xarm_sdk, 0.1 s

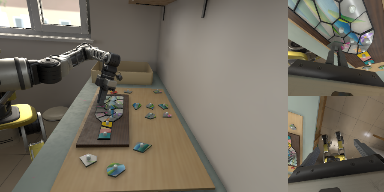R 320 -118 331, 0 0 -100, 0 -100 0, 110. L 149 405 73, 2 -32 -95, 100 7 0, 11. Base. Camera 848 118 431, -72 57 -39, 60 80 7
right.set_servo_cartesian([320.2, -118.2, 331.1, 180.0, 0.0, 0.0])
right.set_gripper_position(850)
left.set_servo_cartesian([149.2, 405.2, 72.9, 179.9, 19.0, 94.1])
left.set_gripper_position(87)
base.move(0.0, 0.0, 0.0)

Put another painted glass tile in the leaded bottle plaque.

right.set_servo_cartesian([320.3, -118.2, 331.2, 180.0, 0.0, 0.0])
left.set_servo_cartesian([149.3, 405.2, 68.9, 180.1, 19.0, 94.0])
left.set_gripper_position(0)
base.move(-0.2, -0.1, 0.0)
